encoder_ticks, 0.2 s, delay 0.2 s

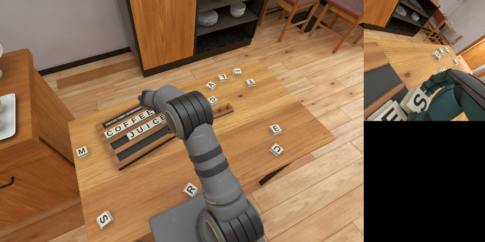R joints -3 48 4 88 125 -49 -66, 564 -50 56, 0 0 -100, 35 -94 0, 35, tips 13 15 104, 20 63 106, 6 63 105. Torso joints 594. Base. Camera 62 129 794, 50 -23 -84, -42 -91 0
2018,2598,2092,3044,3466,1495,1301,35,13,15,104,20,63,106,6,63,105,594,0,0,2048

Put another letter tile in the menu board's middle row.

2033,2670,2092,2920,3519,1408,1315,20,14,32,101,20,54,104,5,54,103,594,0,0,2048
